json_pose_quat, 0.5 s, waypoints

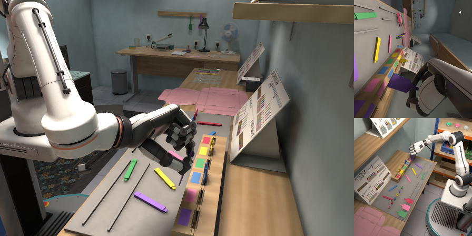R 686 -212 977, 81 12 -57, -1 98 20, 1, tips 24 51 153, 26 81 156, 9 64 89, -14 60 80, -31 59 73. Base. Camera 743 -712 1315, -18 89 -42, 98 21 3
{"arm": {"position": [0.686, -0.212, 0.977], "rotation": [0.452, 0.043, 0.886, 0.091], "gripper": 0.001, "thumb": [0.024, 0.051, 0.153], "index": [0.026, 0.081, 0.156], "middle": [0.009, 0.064, 0.089], "ring": [-0.014, 0.060, 0.080], "little": [-0.031, 0.059, 0.073]}, "base": [0.000, 0.000, 0.000]}

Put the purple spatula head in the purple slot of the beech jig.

{"arm": {"position": [0.722, -0.293, 0.964], "rotation": [0.564, 0.022, 0.825, 0.026], "gripper": 0.000, "thumb": [0.026, 0.067, 0.146], "index": [0.029, 0.066, 0.147], "ring": [-0.015, 0.060, 0.079], "little": [-0.030, 0.059, 0.073]}}
